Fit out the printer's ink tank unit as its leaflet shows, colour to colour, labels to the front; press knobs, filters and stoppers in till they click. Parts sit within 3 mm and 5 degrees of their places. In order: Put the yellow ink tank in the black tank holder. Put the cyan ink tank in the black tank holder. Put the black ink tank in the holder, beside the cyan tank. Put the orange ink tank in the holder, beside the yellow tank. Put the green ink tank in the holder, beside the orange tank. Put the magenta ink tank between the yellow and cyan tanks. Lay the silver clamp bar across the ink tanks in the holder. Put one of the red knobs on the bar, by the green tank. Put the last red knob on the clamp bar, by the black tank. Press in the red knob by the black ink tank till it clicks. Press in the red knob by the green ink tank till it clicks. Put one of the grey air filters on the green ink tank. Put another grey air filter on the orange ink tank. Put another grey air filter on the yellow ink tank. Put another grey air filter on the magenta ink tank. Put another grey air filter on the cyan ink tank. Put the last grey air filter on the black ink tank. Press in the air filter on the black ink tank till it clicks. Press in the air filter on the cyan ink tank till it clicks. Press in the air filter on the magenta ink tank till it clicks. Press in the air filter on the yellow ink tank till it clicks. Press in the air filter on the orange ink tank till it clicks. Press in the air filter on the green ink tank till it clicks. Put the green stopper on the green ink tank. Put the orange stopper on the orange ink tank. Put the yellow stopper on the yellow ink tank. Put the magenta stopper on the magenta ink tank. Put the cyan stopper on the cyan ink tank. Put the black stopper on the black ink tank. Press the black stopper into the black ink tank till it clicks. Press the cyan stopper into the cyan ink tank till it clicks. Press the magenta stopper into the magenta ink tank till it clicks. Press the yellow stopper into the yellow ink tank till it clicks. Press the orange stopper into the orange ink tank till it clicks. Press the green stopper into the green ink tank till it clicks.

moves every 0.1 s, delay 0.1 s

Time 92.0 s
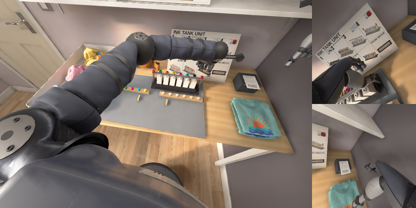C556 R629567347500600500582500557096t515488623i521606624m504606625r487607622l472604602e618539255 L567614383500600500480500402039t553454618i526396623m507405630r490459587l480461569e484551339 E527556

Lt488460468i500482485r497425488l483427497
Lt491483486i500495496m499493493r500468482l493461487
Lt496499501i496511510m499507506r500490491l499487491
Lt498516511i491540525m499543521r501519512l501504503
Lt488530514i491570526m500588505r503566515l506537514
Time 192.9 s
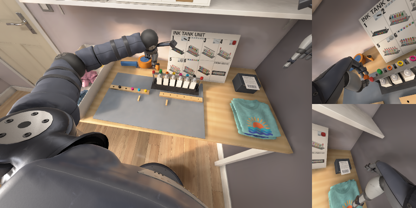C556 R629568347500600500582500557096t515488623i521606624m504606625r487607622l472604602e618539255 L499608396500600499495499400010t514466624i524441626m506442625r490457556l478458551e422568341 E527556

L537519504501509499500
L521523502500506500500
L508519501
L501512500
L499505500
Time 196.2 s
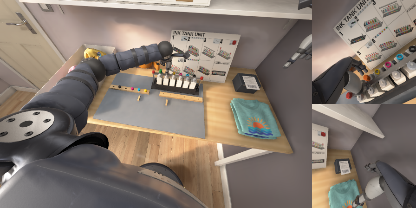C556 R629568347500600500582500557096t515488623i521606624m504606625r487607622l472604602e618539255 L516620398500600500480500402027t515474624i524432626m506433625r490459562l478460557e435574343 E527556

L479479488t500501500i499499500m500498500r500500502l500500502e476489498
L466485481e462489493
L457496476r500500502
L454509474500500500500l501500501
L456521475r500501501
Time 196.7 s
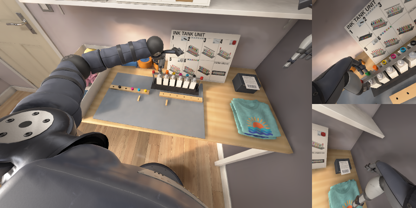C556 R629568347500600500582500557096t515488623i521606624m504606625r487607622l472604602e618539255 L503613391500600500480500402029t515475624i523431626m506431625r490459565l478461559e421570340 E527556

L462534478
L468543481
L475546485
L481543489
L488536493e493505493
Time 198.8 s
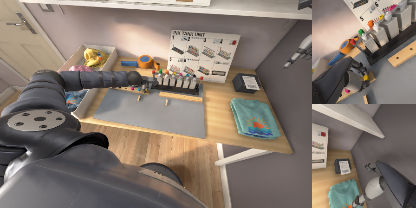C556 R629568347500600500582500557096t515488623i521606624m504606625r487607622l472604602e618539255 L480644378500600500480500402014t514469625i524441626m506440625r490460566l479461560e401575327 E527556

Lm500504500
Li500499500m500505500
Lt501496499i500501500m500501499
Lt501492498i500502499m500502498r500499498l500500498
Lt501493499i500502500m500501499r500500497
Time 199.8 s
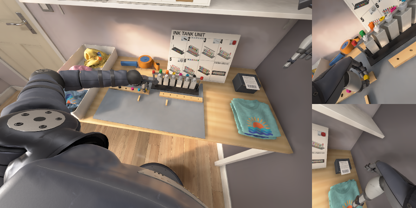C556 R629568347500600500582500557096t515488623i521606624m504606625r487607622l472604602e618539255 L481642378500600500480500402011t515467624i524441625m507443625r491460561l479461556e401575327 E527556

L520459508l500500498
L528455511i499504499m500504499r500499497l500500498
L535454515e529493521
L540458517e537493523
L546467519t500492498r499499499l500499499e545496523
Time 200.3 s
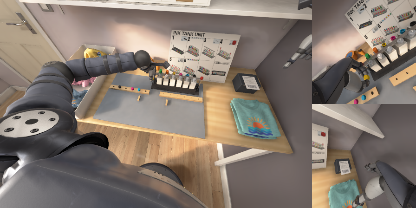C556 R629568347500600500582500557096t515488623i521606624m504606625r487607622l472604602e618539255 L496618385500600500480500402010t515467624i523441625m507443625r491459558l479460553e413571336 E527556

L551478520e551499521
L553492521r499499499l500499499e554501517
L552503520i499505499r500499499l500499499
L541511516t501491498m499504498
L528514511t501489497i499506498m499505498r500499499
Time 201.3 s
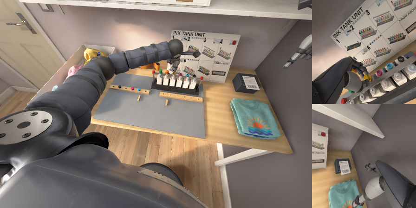C556 R629568347500600500582500557096t515488623i521606624m504606625r487607622l472604602e618539255 L527618396500600500480500402010t514467624i523441625m506443625r490457556l478458551e445573344 E527556

hold
hold
L500501500
L500503500
L500505500
L500505500
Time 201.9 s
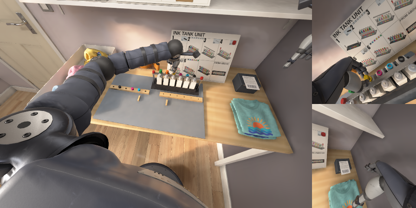C556 R629568347500600500582500557096t515488623i521606624m504606625r487607622l472604602e618539255 L526619396500600500480500402010t514467624i523441625m506443626r490457556l478458551e445574344 E527556

L500504499
L500503499
L500501500
hold
hold
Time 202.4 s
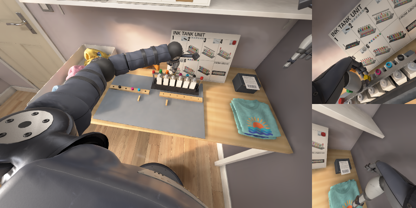C556 R629568347500600500582500557096t515488623i521606624m504606625r487607622l472604602e618539255 L526621396500600500480500402010t514467624i523441625m506443626r490457556l478458551e445575343 E527556

L500501500
L499503500t500494499i500504499m500502499
Lt500498500i500501500m500501500
Lt500501500i500499500m500499500
Lt500502500i499497500m500498500
L500501500t500503500i500496500m500496500
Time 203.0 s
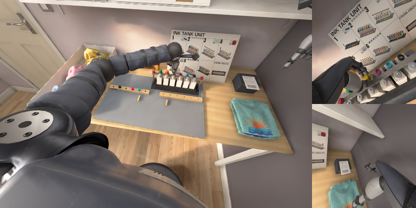C555 R629568348500600500582500557096t515488623i521606624m504606625r487607622l472604602e618539255 L526622396500600500480500402012t514468625i524440626m506443626r490457556l478458551e445575343 E527556

Lt500504500i500495500m500495500
Lt500505500i500494500m500491500r500502504l501502504
Lt501504500r500501504l500501503
Li500497500r500502507l501502506
Ll500501503
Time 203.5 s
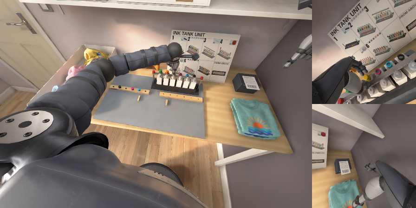C556 R629568347500600500582500557096t515488623i521606624m504606625r487607622l472604602e618539255 L526622396500600500480500402026t515474625i523433626m506433626r490459559l478460554e445575343 E527556

Lr500500504l500500503
Lr500500502l500500502
L500499499r500500502
L499494499
L497487499r500500502l501500501
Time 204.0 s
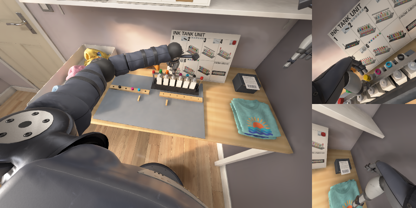C556 R629568347500600500582500557096t515488623i521606624m504606625r487607622l472604602e618539255 L526622396500600500480500402027t515474625i523432626m506432626r490460565l478461558e445575343 E527556

L489481498r500500501
L478478495t500501500i500499500m500499500
L463483492e461490497
L451490490
L444497488
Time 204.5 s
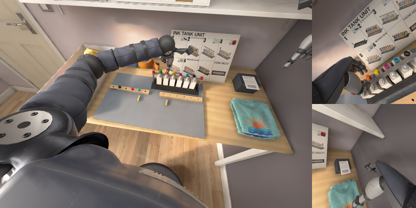C556 R629568347500600500582500557096t515488623i521606624m504606625r487607622l472604602e618539255 L514613394500600501480501402029t515475625i523431626m506431626r490460566l479460559e435571343 E527556

L442502487499500500500
L444509488
L447516489
L450525489
L452531489
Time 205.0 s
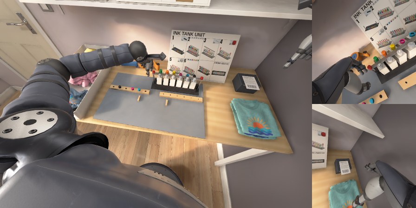C556 R629568347500600500582500557096t515488623i521606624m504606625r487607622l472604602e618539255 L483619388500600500480500402029t515475625i523431626m506431626r490460566l479460559e403568331 E527556

L454534489
L455535490
L461535491
L469532493
L481528496
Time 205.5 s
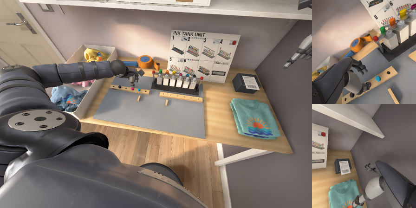C555 R629568348500600500582500557096t515488623i521606624m504606625r487607622l472604602e618539255 L461637383500600500480500402029t515475625i523431626m506431626r490460566l479460559e389565320 E527556

L490523498
L497516499e502501502
L499509500
L500503501
hold
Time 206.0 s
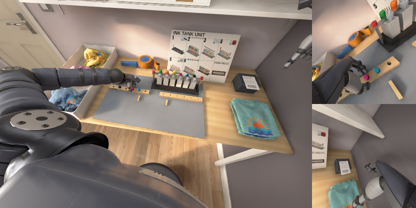C556 R629568347500600500582500557096t515488623i521606624m504606625r487607622l472604602e618539255 L458644382500600500480500402029t515475625i523431626m506431626r490460566l479460559e388566319 E527556

hold
Lt500495500i500505500m500505500
Lt500494500i500506500m500506500
Lt500494500i500506500m500506500
Lt500495500i500506500m500506500
Lt500495500i500506500m500506500
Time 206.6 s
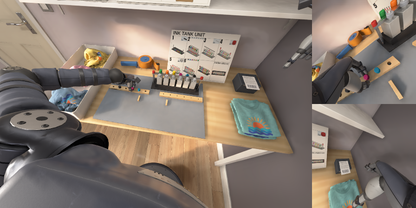C556 R629568347500600500582500557096t515488623i521606624m504606625r487607622l472604602e618539255 L458644383500600500480500402017t515470625i523437626m506437626r490460566l479460559e389566319 E527556

Lt500495500i500506500m500506500
Lt500499499i500502499m500506499
Lt500496499i500503499m500502499
L500501499t501491497i499505498m500503498r500500499
Lt501487496i499506498m500504497r500500497l500500497
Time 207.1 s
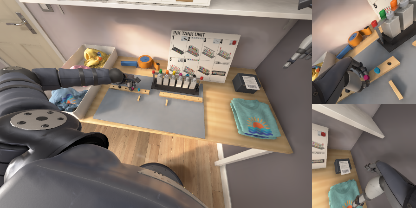C556 R629568347500600500582500557096t515488623i521606624m504606625r487607622l472604602e618539255 L458644383500600500480500402011t515468625i524441626m506442626r490460566l479460559e389566319 E527556

L500499499t501490497m500504498
L500497500r500500497
L501492500r500500497l501499498
L503483500l501499498
L507475501r500500497l500499498
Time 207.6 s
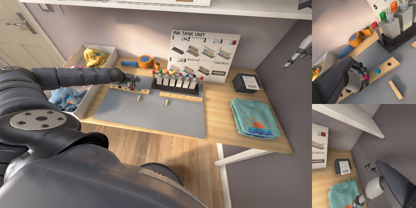C556 R629568347500600500582500557096t515488623i521606624m504606625r487607622l472604602e618539255 L459641382500600500480500402010t515466624i524441626m506442625r490460561l479460555e388565319 E527556

L518469503
L530466505r500499497l500500498
L541466507
L548468507
L551469508r500499498l500499499
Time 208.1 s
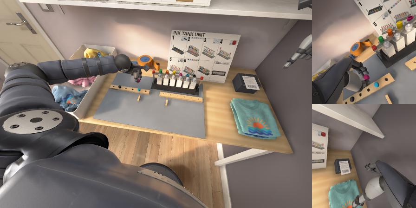C556 R629568347500600500582500557096t515488623i521606624m504606625r487607622l472604602e618539255 L473625385500600500480500402010t515466624i524441626m506442625r490459558l479459553e393566324 E527556

L551470508
L551471508e544503527
L552474508e546500525
L554481508e550502522
L556488508e554502519
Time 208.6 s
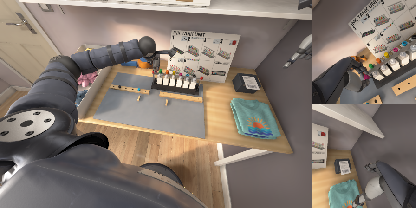C556 R629568347500600500582500557096t515488623i521606624m504606625r487607622l472604602e618539255 L503610389500600500480500402010t515466624i524441626m506442625r490458557l478458552e421569340 E527556

L557495509e556502515
L557501510e556501511
L553509508t502490497i499507498r499499500l500500499
L546514507t502489497m500505498r499499499
L532518505t502488497i498508498
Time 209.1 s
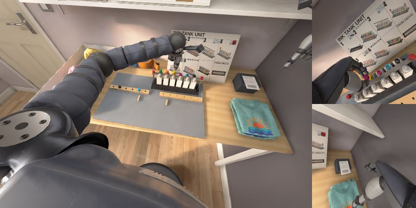C556 R629568347500600500582500557096t515488623i521606624m504606625r487607622l472604602e618539255 L530611393500600499480499402010t515466624i524441626m506442625r490458556l478458551e445570345 E527556

L519519503
L507515502
L501509500
L499504500
hold
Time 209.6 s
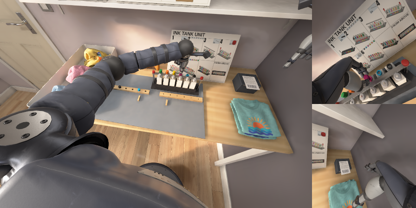C556 R629568347500600500582500557096t515488623i521606624m504606625r487607622l472604602e618539255 L537618394500600500480500402010t515466625i524441626m506442625r490457556l478458551e455573343 E527556

L500500500
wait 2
L500500500
hold
L500502500
L500503501
L500504501
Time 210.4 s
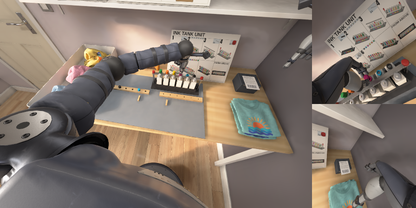C556 R629568347500600500582500557096t515488623i521606624m504606625r487607622l472604602e618539255 L537619394500600500480500402010t515466625i524441626m506442625r490457556l478458551e455574343 E527556

L500504500
L500504499
L500503499
hold
L500501500
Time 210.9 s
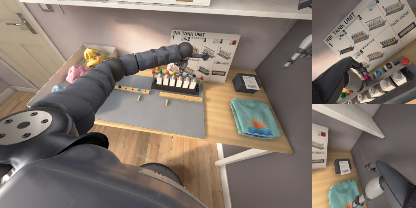C556 R629568347500600500582500557096t515488623i521606624m504606625r487607622l472604602e618539255 L537621394500600500480500402010t515466625i524441626m506442625r490457556l478458551e455575343 E527556

hold
hold
L500502500
L500503500t501491497i499506498m500504498
L500503500t500497499i500502499m500501499
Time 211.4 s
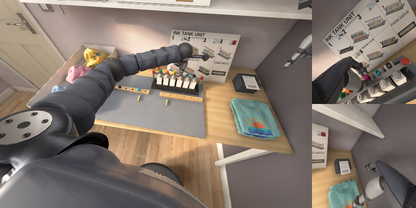C556 R629568347500600500582500557096t515488623i521606624m504606625r487607622l472604602e618539255 L537621394500600500480500402010t515466625i524441626m506442625r490457556l478458551e455575343 E527556

Lt500501500i500499500m500499500
Lt500502500i500497500m500497500
Lt500503500i499496500m500496500
Lt500504500i500495500m500495500
Lt500507500i500492500m500492500r500500503l500501504
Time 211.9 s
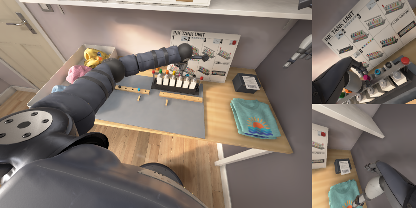C556 R629568347500600500582500557096t515488623i521606624m504606625r487607622l472604602e618539255 L537622394500600500480500402016t515470625i523438626m507439625r490457556l478458551e455575343 E527556

Lt500504500i500494500r500501504l500501503
Li500497500r500502507l501502506
Lr500501504l501501503
L500498500r500499504l500500503
L499493499r500500502l500500502
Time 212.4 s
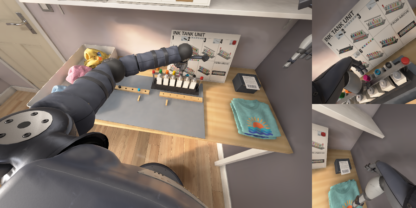C556 R629568347500600500582500557096t515488623i521606624m504606625r487607622l472604602e618539255 L537622394500600500480500402027t515474625i524432626m507432625r490459562l478460557e455575343 E527556

L497487499i500500499r500500502
L488481497
L477479495t500501500m500499500r500501501l501500501
L462483493i500499500r500501501e461491502
L450490490
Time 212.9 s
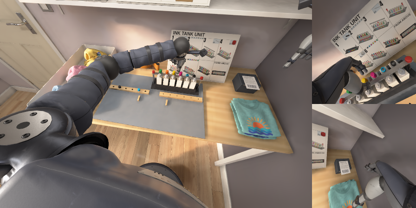C556 R629568347500600500582500557096t515488623i521606624m504606625r487607622l472604602e618539255 L528613392500600500480500402028t515475625i524432625m507431625r490459565l479461559e445572344 E527556

L443495488r500500501
L442499487r500500501
L443505487
L445512488
L448521489
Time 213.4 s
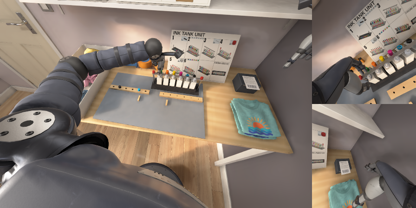C556 R629568347500600500582500557096t515488623i521606624m504606625r487607622l472604602e618539255 L498614386500600501480501402029t515475625i524431625m507431625r490460566l479460559e415571337 E527556

L452529490
L455536490e463495477
L458539490e468494478
L463539492
L471536493
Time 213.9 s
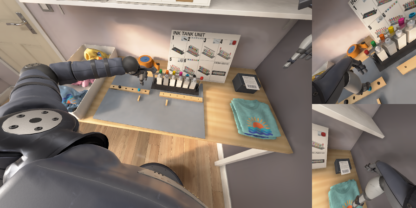C556 R629568347500600500582500557096t515488623i521606624m504606625r487607622l472604602e618539255 L475633381500600500480500402029t515475625i524431625m507431625r490460566l479460559e396569326 E527556

L481531496
L491525498
L497517500
L500509500
L500504500
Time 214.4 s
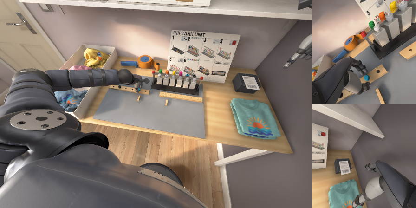C556 R629568347500600500582500557096t515488623i521606624m504606625r487607622l472604602e618539255 L469644380500600500480500402029t515475625i524431625m507431625r490460566l479460559e394571323 E527556

hold
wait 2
Lt500494500i500504500m500505500
hold
Lt500494500i500504500m500505500
Lt500495500i500504500m500505500
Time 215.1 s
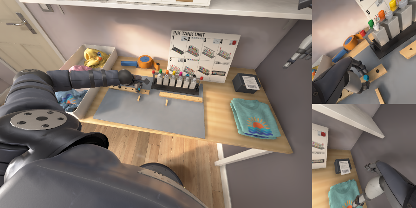C556 R629568347500600500582500557096t515488623i521606624m504606625r487607622l472604602e618539255 L469645380500600500480500402022t515471625i524434625m507434625r490460566l479460559e394571323 E527556

Lt500495500i500504500m500505500
Lt500495500i500504500m500505500
Lt500499500i500505500m500505500
Lt500500499i500505500m500500499
Lt500496499i500501500m500502499
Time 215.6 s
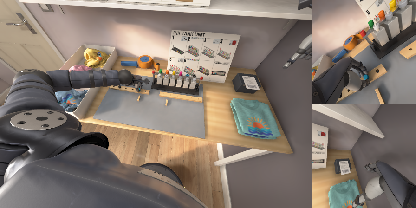C556 R629568347500600500582500557096t515488623i521606624m504606625r487607622l472604602e618539255 L470644380500600500480500402012t515467625i524439625m507440626r490460566l479460559e394571323 E527556

Lt501490497m499503498r500500499
Lt501487497i499501499m499505499r500500497l500500497
Lt501489497i499503498
L500498500i499504498m500505498r500500497
L500495500r500500497l501499498
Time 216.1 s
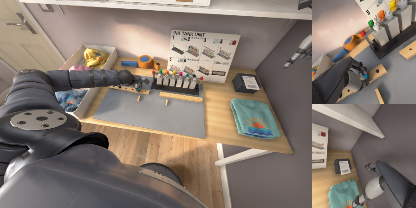C555 R629568348500600500582500557096t515488623i521606624m504606625r487607622l472604602e618539255 L470644380500600500480500402010t515465624i524439625m506441626r490460564l479460557e394571323 E527556

L501488500i499505499l501499498
L504479500r500500497l501499498
L512470502r500499497l500500498
L522464504l500500498
L533462505t500490497m500505498r500499497l500500498
